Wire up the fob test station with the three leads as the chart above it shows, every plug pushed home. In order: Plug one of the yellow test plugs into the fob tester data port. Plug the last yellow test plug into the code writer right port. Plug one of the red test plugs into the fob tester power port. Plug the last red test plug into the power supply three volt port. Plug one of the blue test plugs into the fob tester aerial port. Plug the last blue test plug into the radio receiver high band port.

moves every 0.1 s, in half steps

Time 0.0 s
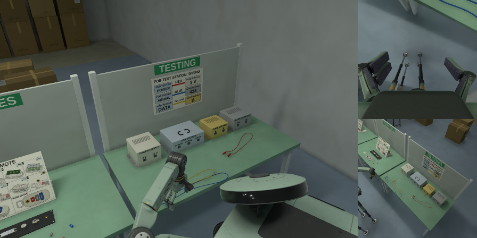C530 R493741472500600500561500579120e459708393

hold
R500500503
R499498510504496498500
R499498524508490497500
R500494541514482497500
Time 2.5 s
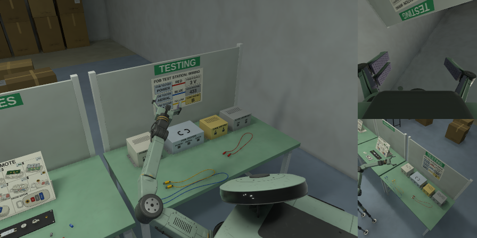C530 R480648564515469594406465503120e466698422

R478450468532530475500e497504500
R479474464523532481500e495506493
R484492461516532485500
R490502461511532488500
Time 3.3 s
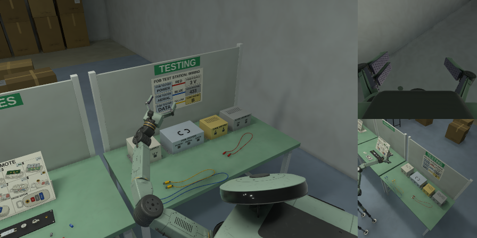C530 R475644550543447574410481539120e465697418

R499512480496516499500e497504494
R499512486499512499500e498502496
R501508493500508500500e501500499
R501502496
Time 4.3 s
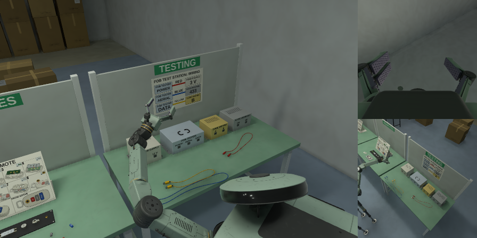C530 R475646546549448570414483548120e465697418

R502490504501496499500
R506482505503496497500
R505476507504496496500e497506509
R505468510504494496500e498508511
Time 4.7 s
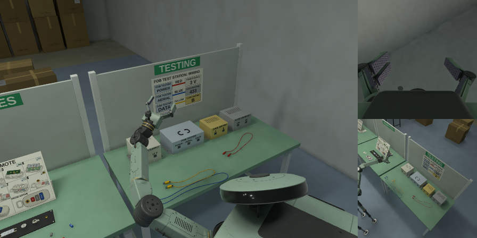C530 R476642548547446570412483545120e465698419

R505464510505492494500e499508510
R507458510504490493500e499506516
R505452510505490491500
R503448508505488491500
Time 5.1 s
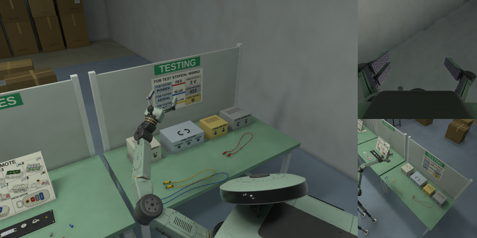C530 R477634550539442571409486539120e465699421

R503448508505488488500e499510518
R505444507502488486500e498514523
R502444507501488484500e498516526
R500444503499488486500e499514524
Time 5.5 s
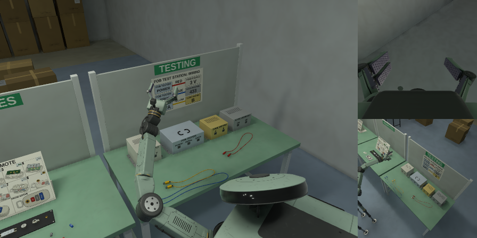C530 R478622551528437573405494531120e465701426

R497446500498488485500
R496448499497490483500
R497454497492492485500
R495460493488494483500
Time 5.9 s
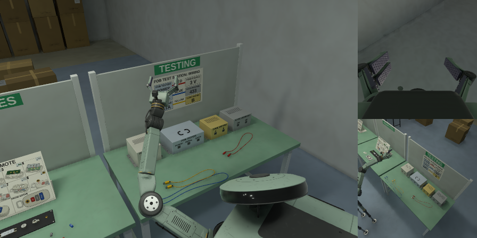C530 R477612551516438577403505524120e466702431

R498464490485496484500e503522538
R502466489484500482500e506526544
R511464485482508478500e513514545
R518458478482514472500e519500542
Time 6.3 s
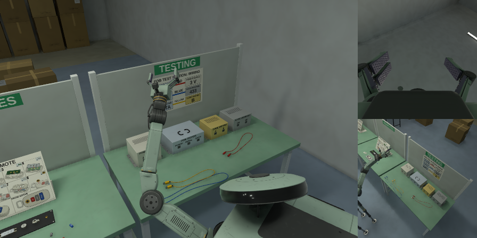C530 R478604549509446583405521524120e467706438

R519460474480518468500e524494542
R516468471477520465500e527492541
R516480468475524463500e529492543
R514492467470526462500e531492543
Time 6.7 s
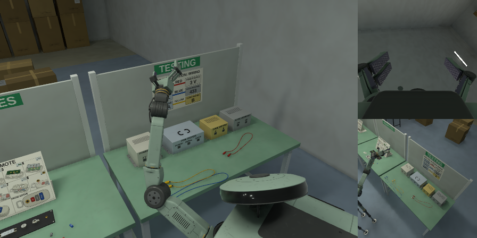C530 R481598543510457590417547531120e472705447

R513508468467528462500e531494543
R513522468466530463500e533494541
R513536468463534463500e534496540
R513540466466538469500e536498541
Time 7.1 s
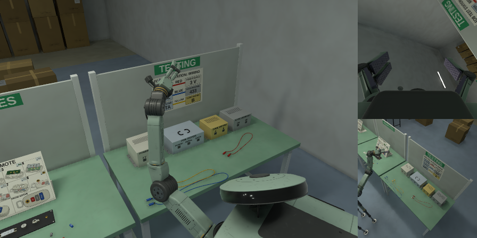C530 R484602536522476595442574532120e479704456

R497516462489532482500e534504543
R467486459521518498500e531516546
R438476461540506504500e530526544
R414486469545498504500e530532544
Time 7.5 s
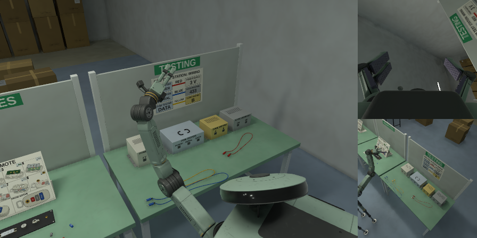C530 R478602527535467588453575547120e486707465

R403500481547490502500e531534546
R415506503547478511500e539534547
R446498520548462522500e543530545
R471488528545452528500e544526541
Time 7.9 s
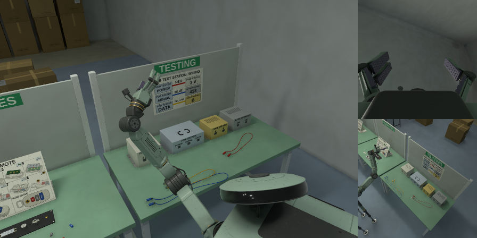C530 R462602527529443577440552561120e493713474

R481486526541446530500e542524537
R481490526536442528500e544524535
R481496526532442524500e545524534
R481502526528440523500e547522532
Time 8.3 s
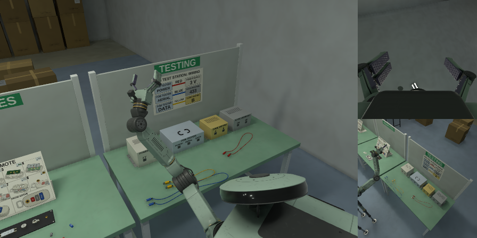C530 R458600533514428568412522541120e502718481

R481508526523438522500e546522529
R480510525518438519500e548520525
R481516526515436516500e548520525
R485520522513442512500e553518525
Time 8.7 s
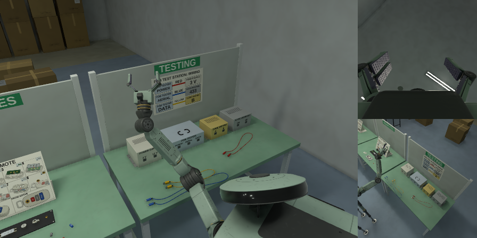C530 R454602538496420560400505501120e511722486

R499524510520458505500e568520527
R515528487532492489500e586520528
R521536468544522476500e597520525
R517550461548536468500e605516519
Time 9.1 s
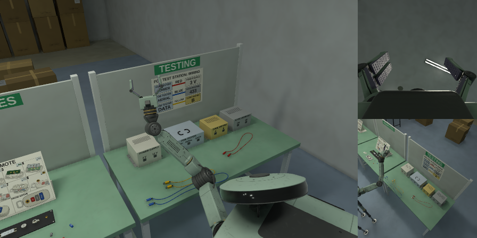C530 R456608536485410541401512492120e527726491

R504566466547536464500e600516513
R496582472545532463500e597516508
R491594481541526462500e595514501
R491606486537522460500e597512495
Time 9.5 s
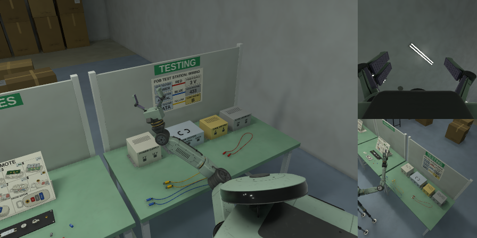C530 R456625531468407518409535521120e547730493

R491612492533520462500e587508491
R493620496530518462500
R496626502525514461500
R502622504520512464500
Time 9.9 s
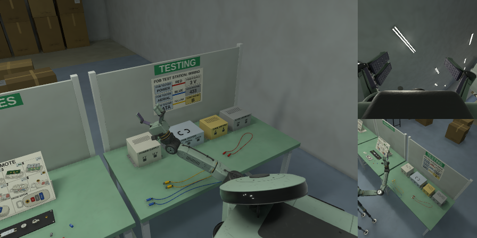C530 R455650530445417506425553540120e565733491

R506620505517510464500
R509622505514508467500
R513614507513506468500
R514608505510504471500e549506480
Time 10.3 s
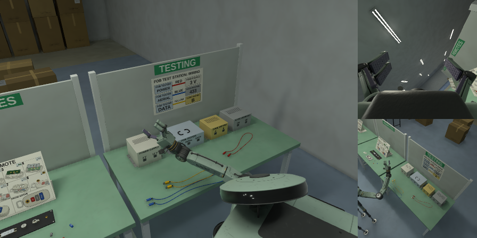C530 R457674532428431503441564550120e578735487

R516596504508504474500
R519592504505504477500
R517578502503502479500
R516566501502502483500e528502485
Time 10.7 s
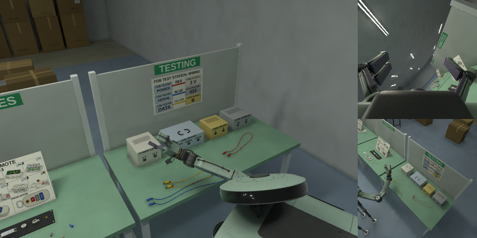C530 R460693532417444503454571553120e587736482

R514554499502502486500e524504486
R513548501501502487500e518502489
R508532500501500490500e512500492
R506520500e507498495
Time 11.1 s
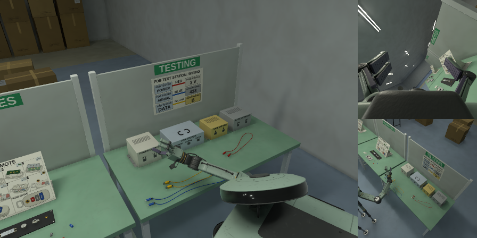C530 R463703532413451503461574555120e591737480

R503510500e501498499
Re500498500
hold
hold
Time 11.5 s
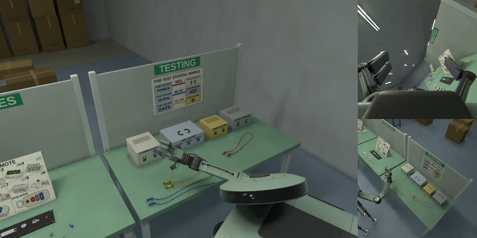C530 R463704532412452503461574555120e592737480

hold
hold
R502508507500504494460
R503518514498510487460
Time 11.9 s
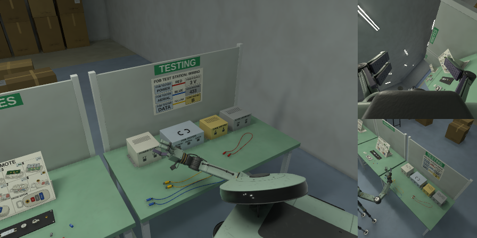C530 R463705533412453504463575555119e592737479

R508532524496516480460
R511542532496520475460
R514554540495526468460
R516564548494532459460
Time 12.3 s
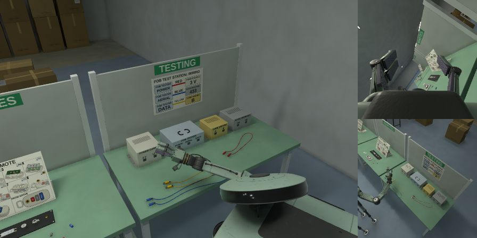C530 R465713539407469518484581557089e596732476

R516568550494534456460
R518568552493534455460
R519572553493536455460
R520570552494534456465
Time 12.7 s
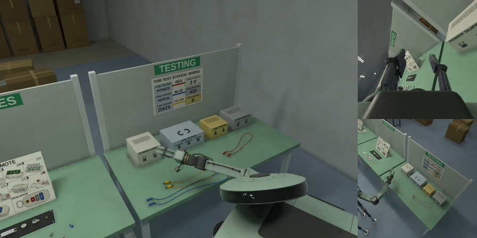C530 R469728550409500542524582552052e598723472

R520568552493534458500
R519570553493536455500
R517568549493534455500
R517566546494532456500
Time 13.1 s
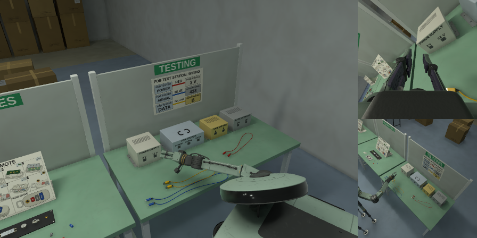C530 R473742560426528561559572538027e594715474

R516562539494528456500e451464517
R512558528496520458500e453482522
R505550513498508458500e463496520
R500544500500498459500e472512521
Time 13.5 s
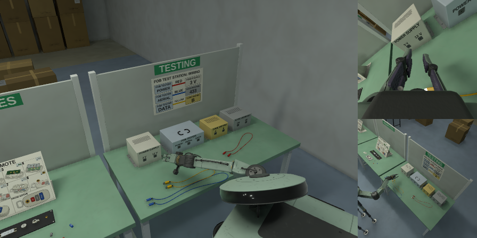C530 R476754567447549569582551527027e585711478

R494538483498488460500e482516516
R488532472500478462500e483508512
R483524460501468463500e488504508
R477520451500462465500e489502506
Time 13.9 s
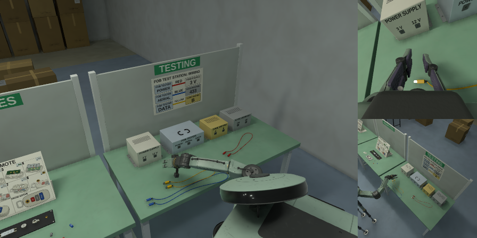C530 R474761561453562563588527539027e582714480

R475520444499458463500
R477520446499458463500
R480518446499458466500e482508511
R478516444499456466500e481518515
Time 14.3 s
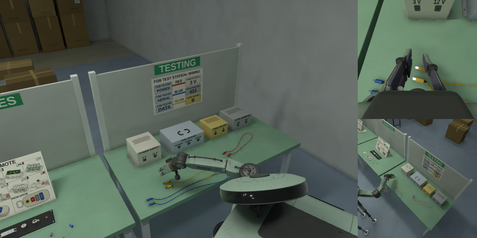C530 R469765550454574548577506564027e578713482

R479516443499454466500
R479512443499454469500
R484510441499454475500
R486506441498452479500
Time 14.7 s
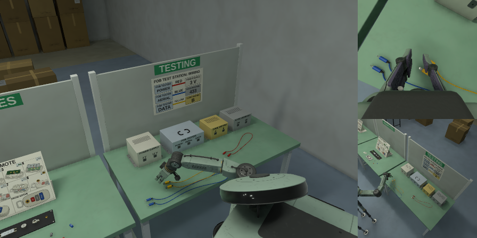C530 R465767538458584533551492586027e574715484

R488502440498450482500e490504505
R489500438498448485500e493504505
R489498435498446487500e495510506
R490496434495446490500e493516507
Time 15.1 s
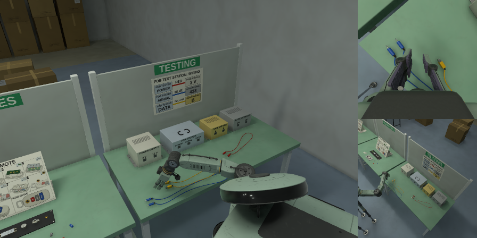C530 R462767525459589517516488598027e573716485

R492496432494444489500e489518509
R493496434494444489500e483514509
R492494435495446490500
R493496434495446490500
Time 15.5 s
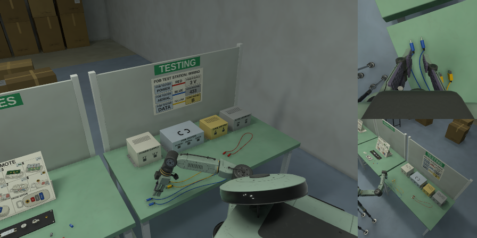C530 R461767511462593498476492597027e570719487

R493494434495446490500
R493496437495448490500e465504511
R494496445495452490500e464500510
R495496455497460492500e468500508
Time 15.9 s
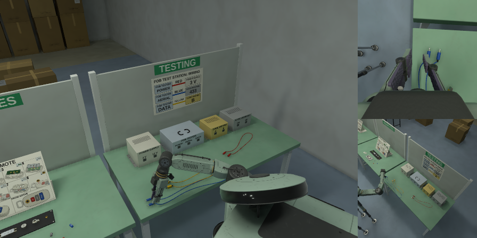C530 R460766498472595484442497581027e564720489

R496498466497472494500e475502507
R498498476498482496500e483500503
R498500487499490499500e490500502
hold
